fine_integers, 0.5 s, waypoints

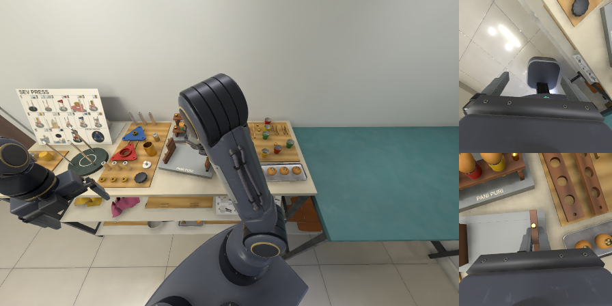R 478 -315 98, 28 -38 -88, -80 -60 0, 11. L 420 148 250, 0 0 -100, 0 -100 0, 110. Base. Head -41 50. Camera 31 -50 687, 48 -42 -77, -66 -75 0
47800,-31508,9760,25555,-12665,6342,1141,41996,14848,24954,-31416,-1,29,11000,0,0,0,-7158,8741

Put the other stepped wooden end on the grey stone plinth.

47854,-31444,7703,25574,-12832,6226,42,41992,14868,24953,-31415,-1,12,11000,1,-1,-1,-7155,8740
